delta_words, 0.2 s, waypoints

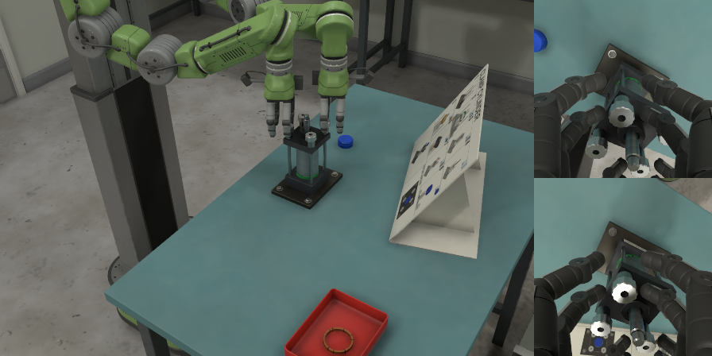R -4 745 1176, 0 100 0, 14 0 99, 32, tips 19 -24 146, 18 24 146, -18 26 146, -18 -26 146. L 120 746 1185, 0 100 0, -14 0 -99, 32, tips 18 25 147, 18 -24 147, -18 -26 147, -18 26 146. Base. Camera 935, -3 61 79, 100 5 0

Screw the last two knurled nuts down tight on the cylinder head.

R right 1 down 1 near 8 ccw 28 open 1t500500500i500501500m500500500r500501500 L left 1 away 9 ccw 28 open 1t500500500i500499500m500500500r500499500 B500500500
